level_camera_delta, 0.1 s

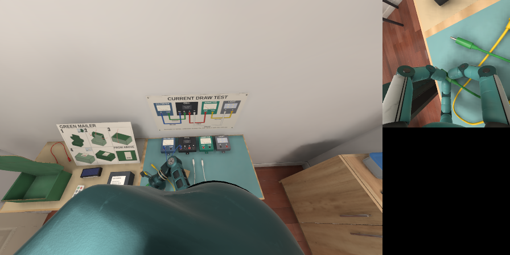R -225 822 120, -39 85 -35, 63 53 57, 9, tips 0 -9 133, 11 6 136, -13 8 136. Base. Head 31 54. Camera 847, 0 81 58, 100 0 0

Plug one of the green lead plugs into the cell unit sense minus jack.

R499493500500500500491t500501500i489495491m512494492 B500500500 E500500
